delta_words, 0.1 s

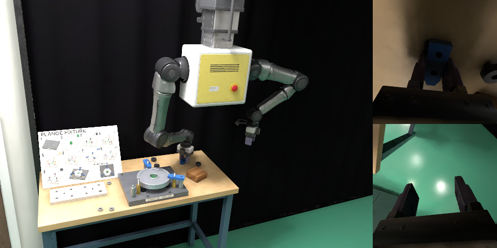R 450 768 1740, 0 100 0, 44 0 90, 66. L 52 942 1763, 0 100 0, 88 0 -48, 30. Base. Camera 945, 2 37 93, 100 -7 0

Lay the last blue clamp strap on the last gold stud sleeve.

R right 0 L up 16 tipaway 0 close 30 B500500500
